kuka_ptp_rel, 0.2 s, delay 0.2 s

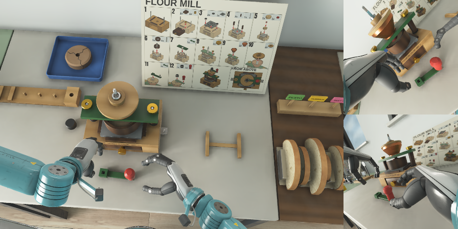R joints -6 39 -42 107 -24 8 108, 320 -53 50, 4 91 -42, 97 6 23, 54, tips 15 12 124, 24 81 125, 7 82 125. L joints 69 34 -106 134 18 -92 102, 338 93 91, 0 0 -100, -100 7 0, 43, tips 15 -18 124, 24 -76 126, 6 -76 125. Torso joints 407. Base. Camera 119 -123 918, 42 1 -91, 6 -100 2

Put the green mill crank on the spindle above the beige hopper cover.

R: GRIP(53.8)
L: PTP_REL {A1 -1.08, A2 -0.78, A3 -0.21, A4 -1.12, A5 -0.81, A6 -0.25, A7 0.53}
L: GRIP(43.3)
